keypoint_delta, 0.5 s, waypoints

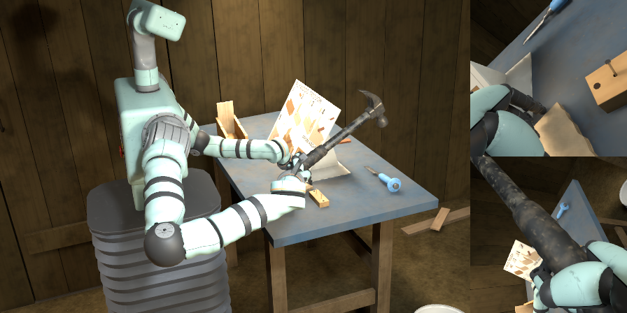R 92 594 1252, -27 -32 91, 64 65 41, 0, tips 33 56 80, 18 29 62, -2 29 60. L 161 961 1755, 0 100 0, -81 0 -58, 60, tips 13 11 103, 13 -89 104, 5 -36 62. Base. Camera 973, -3 42 91, 100 8 0

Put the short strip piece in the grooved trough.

R502496500496505500497504500t497507496i500498491m499502491 L500500500507500505493500495t500492501i500508501m500500499 B499500500
